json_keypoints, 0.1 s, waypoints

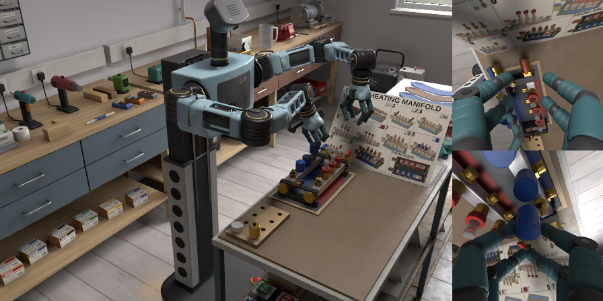R 375 169 155, 20 34 -92, -86 51 1, 25, tips 19 -21 131, 19 21 130, -19 4 125, -19 -6 126. L 463 282 230, 0 0 -100, 97 -26 0, 37, tips 19 27 131, 19 -27 131, -19 -26 131, -19 27 131. Base. Camera 996 -1211 889, -54 71 -46, 80 60 -2
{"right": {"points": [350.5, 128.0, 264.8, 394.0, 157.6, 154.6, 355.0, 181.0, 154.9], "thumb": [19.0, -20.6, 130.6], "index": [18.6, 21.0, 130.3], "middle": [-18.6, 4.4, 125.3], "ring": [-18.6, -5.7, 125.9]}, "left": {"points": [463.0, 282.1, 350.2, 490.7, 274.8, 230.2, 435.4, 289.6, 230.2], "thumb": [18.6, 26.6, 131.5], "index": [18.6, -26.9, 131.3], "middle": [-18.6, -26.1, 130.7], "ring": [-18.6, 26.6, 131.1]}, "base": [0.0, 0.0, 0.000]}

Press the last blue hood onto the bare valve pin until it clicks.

{"right": {"points": [337.9, 148.6, 256.7, 375.2, 184.0, 147.2, 348.1, 199.5, 147.4], "thumb": [19.0, 6.0, 118.7], "index": [18.6, -18.9, 106.4], "middle": [-18.6, -16.2, 111.6], "ring": [-18.6, 15.0, 112.1]}, "left": {"points": [463.2, 281.1, 350.3, 489.9, 273.5, 230.2, 435.2, 288.2, 230.5], "index": [18.6, -27.0, 131.3], "middle": [-18.6, -26.4, 130.7], "ring": [-18.6, 26.4, 131.2]}, "base": [0.2, 0.3, 0.001]}
